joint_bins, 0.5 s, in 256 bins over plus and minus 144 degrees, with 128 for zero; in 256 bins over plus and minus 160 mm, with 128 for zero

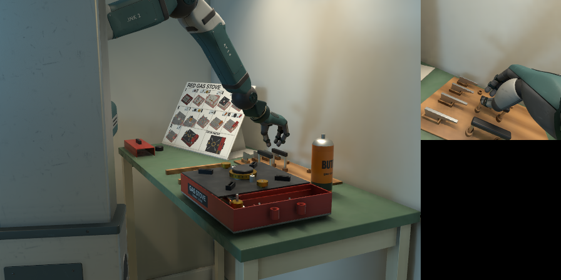R joints 54 61 83 -15 28, 513 -563 95, 40 -6 -91, 24 -96 17, 14, tips 16 32 124, 21 61 125, 4 62 125. Torso joints 728. Base. Camera -884 -232 383, 98 -9 -19, -9 -100 -1

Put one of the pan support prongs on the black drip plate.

126 140 106 135 133 37 128 128 128 128 128 128 128 128 128 128 128 128 128
